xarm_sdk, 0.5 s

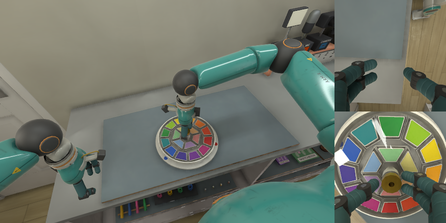R 444 -31 81, 2 -1 -100, 83 -55 2, 35, tips 0 -26 145, 12 26 147, -12 25 147. L 378 314 118, 0 0 -100, -99 14 0, 41, tips 0 30 145, 12 -29 146, -12 -29 146. Base. Camera 117 127 591, 65 -19 -73, -37 -93 -9
right.set_servo_cartesian([443.9, -30.8, 81.2, 178.9, 0.1, 56.5])
right.set_gripper_position(235)
right.move_thumb(0.0, -26.4, 145.3)
right.move_index(11.5, 25.7, 146.5)
right.move_middle(-11.5, 25.4, 146.9)
left.set_servo_cartesian([378.0, 314.3, 118.3, -179.8, 0.3, -97.8])
left.set_gripper_position(280)
left.move_thumb(0.0, 29.8, 145.3)
left.move_index(11.5, -28.9, 146.5)
left.move_middle(-11.5, -28.7, 146.2)
base.move(0.0, 0.0, 0.0)

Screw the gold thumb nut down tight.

right.set_servo_cartesian([444.6, -32.7, 81.5, 178.3, 0.0, 123.0])
right.set_gripper_position(232)
right.move_thumb(0.0, -26.3, 145.3)
right.move_index(11.5, 25.8, 146.5)
right.move_middle(-11.5, 25.5, 146.8)
left.set_servo_cartesian([378.0, 314.4, 118.5, -179.8, 0.3, -97.8])
left.set_gripper_position(279)
left.move_thumb(0.0, 29.5, 145.2)
left.move_index(11.5, -29.0, 146.4)
left.move_middle(-11.5, -28.8, 146.1)
base.move(-0.2, -0.2, 0.0)
